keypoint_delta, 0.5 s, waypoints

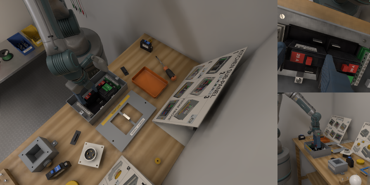R -225 632 337, 10 99 12, 62 -15 77, 64. Base. Camera 713, 0 89 45, 100 1 0

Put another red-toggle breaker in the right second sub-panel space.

R502486502504500504496501499 B500500500
